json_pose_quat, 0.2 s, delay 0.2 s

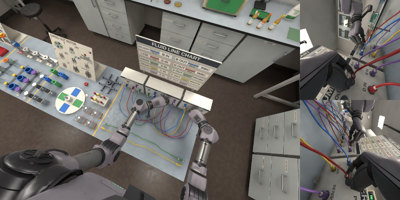R 549 -167 122, 74 2 -68, 18 96 22, 0, tips 13 36 124, 21 57 125, 5 45 63, -12 43 55, -28 40 51. L 545 38 122, 76 -27 -59, -21 76 -61, 0, tips 13 -36 123, 21 -57 126, 5 -45 63, -12 -43 56, -28 -40 51. Base. Camera 210 23 926, 33 15 -93, 42 -91 0
{"right": {"position": [0.549, -0.167, 0.122], "rotation": [0.397, 0.127, 0.906, 0.067], "gripper": 0.000, "thumb": [0.013, 0.036, 0.124], "index": [0.021, 0.057, 0.125], "middle": [0.005, 0.045, 0.063], "ring": [-0.012, 0.043, 0.055], "little": [-0.028, 0.040, 0.051]}, "left": {"position": [0.545, 0.038, 0.122], "rotation": [0.372, -0.230, 0.863, -0.254], "gripper": 0.000, "thumb": [0.013, -0.036, 0.123], "index": [0.021, -0.057, 0.126], "middle": [0.005, -0.045, 0.063], "ring": [-0.012, -0.043, 0.056], "little": [-0.028, -0.040, 0.051]}, "base": [0.000, 0.000, 0.000]}

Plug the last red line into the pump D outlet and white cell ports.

{"right": {"position": [0.563, -0.165, 0.126], "rotation": [0.399, 0.127, 0.905, 0.068], "thumb": [0.020, 0.065, 0.111], "index": [0.019, 0.030, 0.110]}, "left": {"position": [0.559, 0.038, 0.126], "rotation": [0.374, -0.230, 0.862, -0.254], "thumb": [0.020, -0.064, 0.110], "index": [0.019, -0.028, 0.110], "little": [-0.027, -0.039, 0.051]}}
